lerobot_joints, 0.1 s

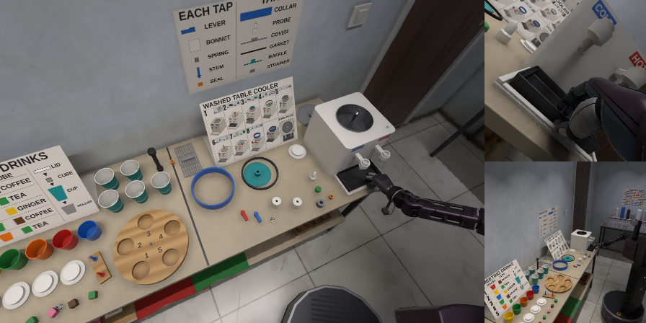R joints 82 30 -110 96 2 -37 91, 598 10 30, 42 19 -89, 75 48 46, 14, tips 13 27 103, 20 54 105, 5 54 105, -9 35 53, -19 33 48. Torso joints 551. Base. Camera 39 509 988, 53 4 -85, 11 -99 2
{"j1.pos": 81.5, "j2.pos": 29.8, "j3.pos": -109.9, "j4.pos": 95.8, "j5.pos": 1.8, "j6.pos": -36.7, "j7.pos": 90.9, "grip.pos": 18, "thumb_x.pos": 12.6, "thumb_y.pos": 27.0, "thumb_z.pos": 102.9, "index_x.pos": 19.9, "index_y.pos": 54.1, "index_z.pos": 105.0, "middle_x.pos": 5.2, "middle_y.pos": 53.9, "middle_z.pos": 105.1, "ring_x.pos": -8.6, "ring_y.pos": 35.1, "ring_z.pos": 53.2, "little_x.pos": -18.5, "little_y.pos": 33.3, "little_z.pos": 48.2, "t1.pos": 551.1, "forward.pos": 0.0, "left.pos": 0.0, "turn_left.pos": 0.0}

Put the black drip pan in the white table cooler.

{"j1.pos": 81.3, "j2.pos": 29.8, "j3.pos": -110.0, "j4.pos": 95.7, "j5.pos": 1.7, "j6.pos": -36.7, "j7.pos": 91.0, "grip.pos": 32, "thumb_x.pos": 13.6, "thumb_y.pos": 15.2, "thumb_z.pos": 104.9, "index_x.pos": 20.4, "index_y.pos": 54.5, "index_z.pos": 105.1, "middle_x.pos": 5.2, "middle_y.pos": 53.8, "middle_z.pos": 105.0, "ring_x.pos": -8.6, "ring_y.pos": 34.9, "ring_z.pos": 54.1, "little_x.pos": -18.3, "little_y.pos": 33.4, "little_z.pos": 48.9, "t1.pos": 551.0, "forward.pos": -0.1, "left.pos": 0.0, "turn_left.pos": 0.0}
